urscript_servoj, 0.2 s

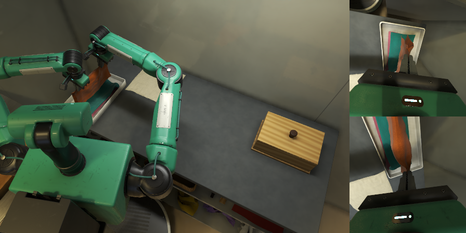R joints 100 0 -90 66 -80 77 -93, 657 158 189, 11 27 -96, 33 90 29, 2. L joints 108 44 -95 120 95 -104 53, 496 219 189, 10 26 -96, 34 90 28, 2. Torso joints 534. Base. Camera -203 -361 1132, 54 9 -84, 16 -99 -1
servoj([1.7477, 0.0005, -1.5782, 1.1530, -1.3974, 1.3366, -1.6308]) # right
rq_move(250) # right
servoj([1.8770, 0.7735, -1.6497, 2.0926, 1.6546, -1.8097, 0.9271]) # left
rq_move(250) # left
set_torso([0.534])
set_base([0.000, 0.000, 0.0000])

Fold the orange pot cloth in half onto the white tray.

servoj([1.7435, -0.0144, -1.5769, 1.1329, -1.3997, 1.3301, -1.6363]) # right
rq_move(249) # right
servoj([1.8740, 0.7855, -1.6546, 2.0929, 1.6414, -1.8118, 0.9139]) # left
set_base([0.000, 0.000, -0.0002])
